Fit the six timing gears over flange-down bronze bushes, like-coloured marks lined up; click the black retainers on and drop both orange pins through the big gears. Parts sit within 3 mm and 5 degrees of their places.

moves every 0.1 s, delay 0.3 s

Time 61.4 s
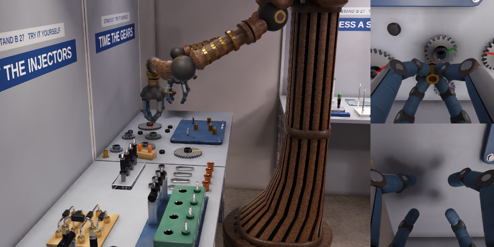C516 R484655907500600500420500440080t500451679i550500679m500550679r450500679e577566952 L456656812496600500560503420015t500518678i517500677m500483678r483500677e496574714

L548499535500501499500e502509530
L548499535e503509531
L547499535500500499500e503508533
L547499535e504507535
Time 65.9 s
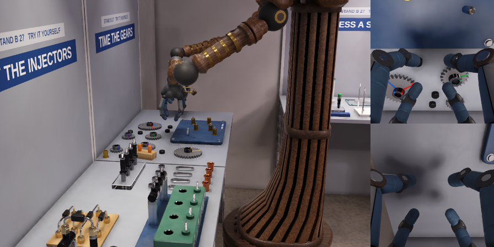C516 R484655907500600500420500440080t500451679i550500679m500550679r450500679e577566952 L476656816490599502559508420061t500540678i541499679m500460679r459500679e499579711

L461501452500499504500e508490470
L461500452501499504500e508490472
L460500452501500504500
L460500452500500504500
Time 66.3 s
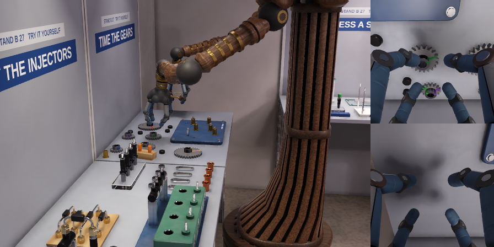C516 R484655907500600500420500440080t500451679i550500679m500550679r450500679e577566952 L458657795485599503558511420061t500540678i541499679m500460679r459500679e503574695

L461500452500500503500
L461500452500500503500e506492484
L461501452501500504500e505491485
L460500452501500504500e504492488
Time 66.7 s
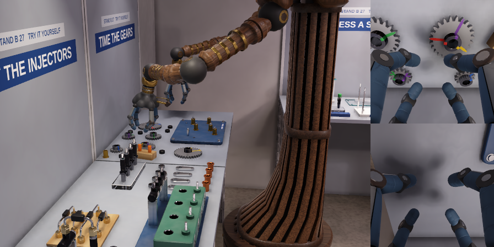C516 R484655907500600500420500440080t500451679i550500679m500550679r450500679e577566952 L440657774479598503558515420061t500540678i541499679m500460679r459500679e507571683

L461500453500499504500e503495492
L464500456500499504500e502496495
L468500461500500504500e501497497
L477499472500500503500e500498500
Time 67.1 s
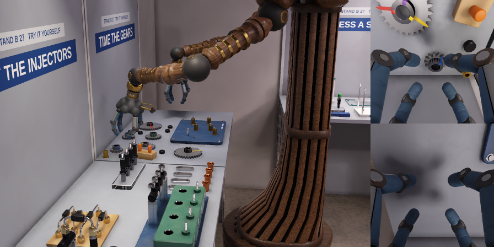C516 R484655907500600500420500440080t500451679i550500679m500550679r450500679e577566952 L422658753475597505557518420061t500540678i541499679m500460679r459500679e510567676

L487499483500500503500e499500501
L495499493
L500499498
hold
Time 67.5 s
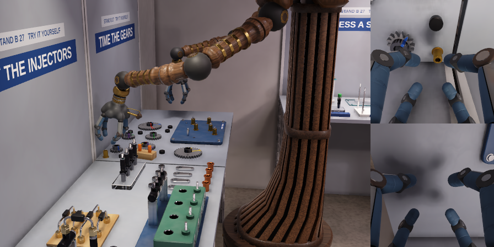C516 R484655907500600500420500440080t500451679i550500679m500550679r450500679e577566952 L407658736471596505556521420061t500540678i541499679m500460679r459500679e511565673

hold
hold
hold
L500510500t500495500i494501500m500505500r506500500
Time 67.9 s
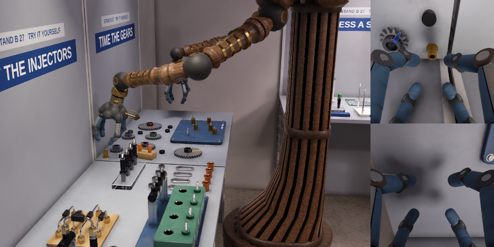C516 R484655907500600500420500440080t500451679i550500679m500550679r450500679e577566952 L406658734469595505556522420061t500540678i541499679m500460679r459500679e511565673

L498521500t500490500i489501500m500510500r512500500
L497530501t500489500i488500500m500511500r512500500
L496533501t500489500i487500500m500512500r513500500
L498528501t500489500i487500499m500512500r513500499e495511517
L499518500t500489500i488500499m500512500r512500499
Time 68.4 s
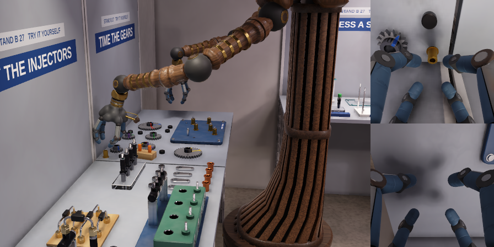C516 R484655907500600500420500440080t500451679i550500679m500550679r450500679e577566952 L405663734470595505556522420053t500536679i537500679m500463679r463500679e511568675

L500507499t500497499i494500498m500505498r506500498
L501501499t500489494i483500491m500517491r517500491
Lt500481488i472500482m500527482r529500481
L501499500t500476485i465500475m500533477r535500475
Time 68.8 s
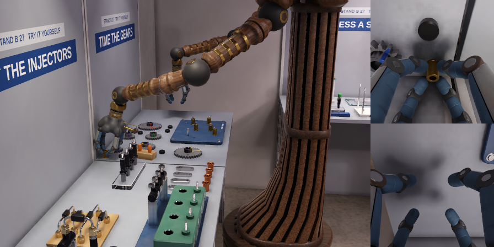C516 R484655907500600500420500440080t500451679i550500679m500550679r450500679e577566952 L403675735470595505556522420026t500522679i522500679m500477679r478500679e510573680

Lm500531479
Lm500530479
R501499499 L501498500
R498499496 L501492499i467501476
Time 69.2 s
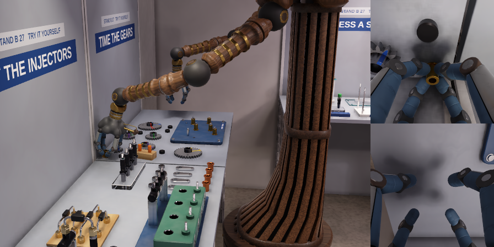C516 R484655907500600500420500440080t500451679i550500679m500550679r450500679e577566952 L403676734469595505556522420015t500518677i518500677m500483676r483500677e510573681

R494500490 L501482499
R489500481 L503466501
R483500474 L508455504500500499500e496479488
R479500469 L525462516500500498500e500484487
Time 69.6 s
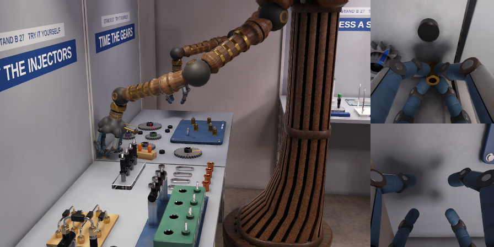C516 R484655906500600500420500440080t500451679i550500679m500550679r450500679e577566952 L403674735469595505556522420015t500518677i517499677m499484676r483501677e510573680

R478501466 L542477528500500498500e506495488
R477501465 L552490535500500498500e508503492
R477501465 L555496536500500498500e507507497
R477501465 L556500537500500497500e505510501
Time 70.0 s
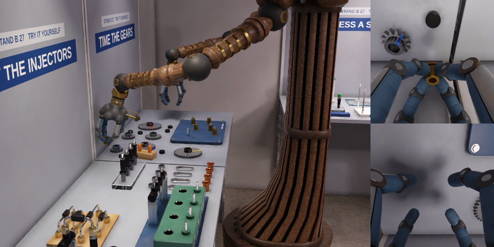C516 R477656896500600500420500440080t500451679i550500679m500550679r450500679e567568947 L408659737470595504556521420015t500518677i517499677m499484676r483501677e511566673

R477500466 L556500537500500497500i466502476m501529480r533498476e503511504
R477500466 L556500537500500497500e501512507
R477501466 L556500537500500497500e500512509
R477501465 L556500538e498513513
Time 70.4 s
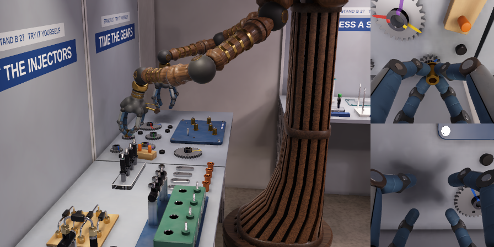C516 R466656880500600500420500440080t500451679i550500679m500550679r450500679e552570937 L431656753472596504557520420015t500518677i517499677m499484676r483501677e515568670

R477501466 L556500538500500497500e497515516
R479500469 L556500537e496516519
R482500472 L555500536499501498500e495516521
R487500480 L556499537499501497500e495517525
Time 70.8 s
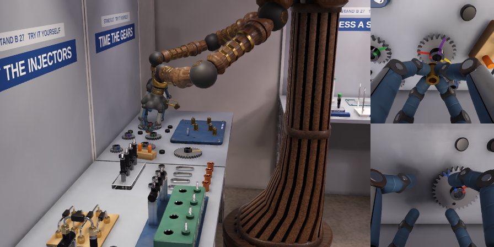C516 R455657865501600500420500440080t500451679i550500679m500550679r450500679e539570926 L455656769475597504558518420015t500518677i517500677m500483676r483500677e516573672

R492500488 L555499537500500497500e495518528
R497499495 L550499534500500498500e495518528
L545500530500500498500e496517527
L533499522500500498500
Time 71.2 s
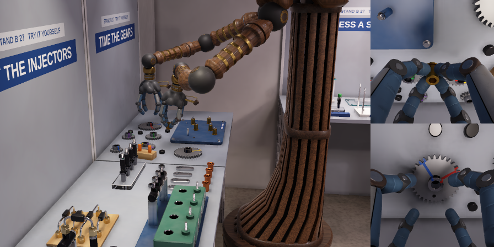C516 R447658853500600500420500440080t500451679i550500679m500550679r450500679e529570915 L479656785478598503558516420015t500518677i517500677m500483676r483500677e515581681

R501499500500500500500 L520499513
L509500505
hold
L501499499
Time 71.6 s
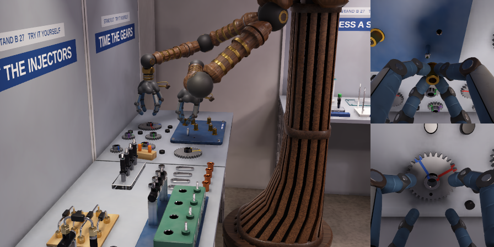C516 R446658852500600500420500440080t500451679i550500679m500550679r450500679e529570914 L498656798481598503559514420015t500518677i517500677m500483676r483500677e513588692

hold
hold
hold
R501500501
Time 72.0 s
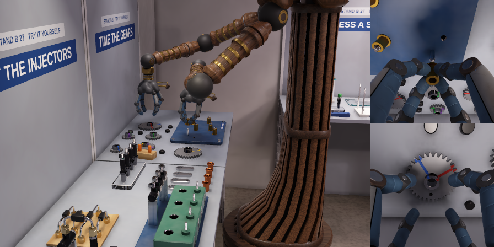C516 R446658852500600500420500440080t500451679i550500679m500550679r450500679e528570913 L500656799481598503559514420015t500518677i517500677m500483676r483500677e513589693

hold
hold
Li466503475m501528481
hold
hold
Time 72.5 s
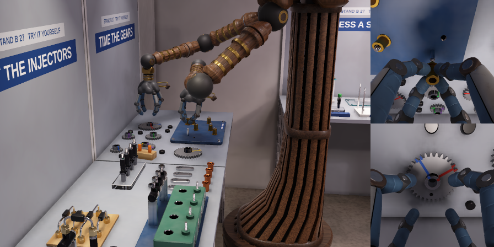C516 R446658852500600500420500440080t500451679i550500679m500550679r450500679e529570914 L500656799481598503559514420015t500518677i517500677m500483676r483500677e513589693

R502509500t500505500i495500500m500495500r505500500 L501504500
R502520500t500511500i489500500m500489500r511500500 L502509500
R502529500t500511500i488500500m500488500r512500500 L501514500
R501533500t500511500i488500500m500488500r512500500e500512488 L500517500
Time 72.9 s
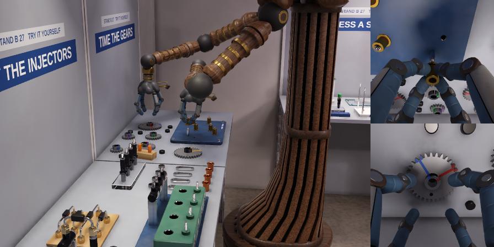C516 R446658852500600500420500440080t500451679i550500679m500550679r450500679e529570914 L500656799481598503559514420015t500518677i517500677m500483676r483500677e513589693

R501528500t500511500i488500500m500488500r512500500 L501519500
R501518500t500511500i488500500m500488500r512500500 L502519500
R501508500t500512500i488500500m500487500r512500500 L502517499
Rt500506498i490500496m500490496r510500496 L502514500
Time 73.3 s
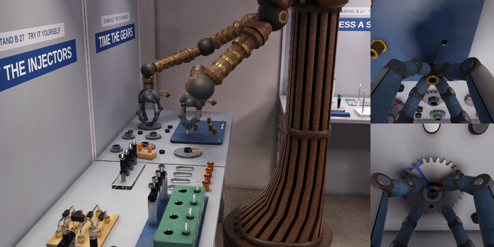C516 R446672852501600500420500440054t500464679i537500679m500537679r463500679e529575910 L500663799481598503559514420015t500518677i517500677m500483676r483500677e515591693

Rt500513492i479500488m500479488r521500488 L502509500
Rt500522486i467500478m500468478r531500479 L502504500
Rt500523486i465500478m501466478r532500479 L502501500
Rt500517491i473501485m501474485r524500486
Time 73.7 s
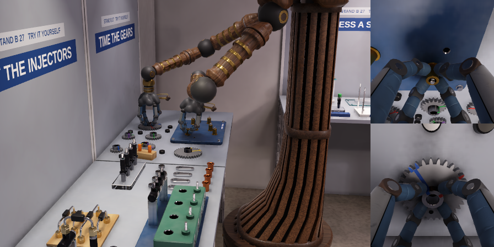C516 R446675852500600500420500440034t500473679i528500679m500527679r474500679e530577909 L500671799481598503559514420015t500518676i517500677m500483676r483500677e517593694

Rt500515492i475501486m502477487r522500488
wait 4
R501497500
hold
hold
R502491500 L502500500t500489494i481501489m501515492r518499490
R502484500 L502501500t500501500i499500500m500501500r501500500
R500470499500501501500t500518490i471500483m503473484r525500485 L502499500i501500500m500499500r499500500
R503459499500502500500t500521488i468500480m503470481r529500482e496483510 L502497500t500502500i501500500m500499500r499500500
